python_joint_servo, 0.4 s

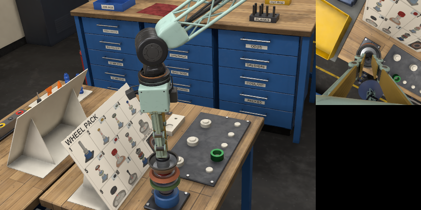R joints -35 42 78 0 60 -168, 770 511 220, 0 0 -100, 39 -92 0, 23. Torso joints 145. Camera 239 1397 977, 44 -74 -50, -88 -46 -9
arm.servo_j([-0.604, 0.736, 1.359, 0.001, 1.047, -2.934])
arm.gripper.move(0.023)
torso.move(0.145)

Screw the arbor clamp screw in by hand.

arm.servo_j([-0.604, 0.736, 1.359, 0.000, 1.048, -2.925])
arm.gripper.move(0.007)
